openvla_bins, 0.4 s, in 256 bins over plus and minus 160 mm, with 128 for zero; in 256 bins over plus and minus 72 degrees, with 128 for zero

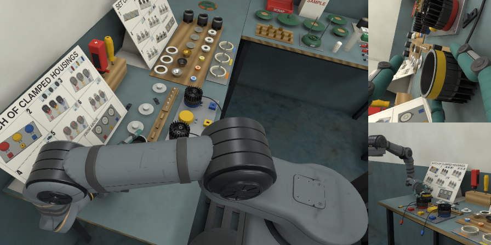R -152 67 782, 50 -52 70, 64 76 11, 81. Base. Camera 1521, 10 -62 -78

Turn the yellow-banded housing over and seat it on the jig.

129 123 122 121 124 130 141 128 128 128
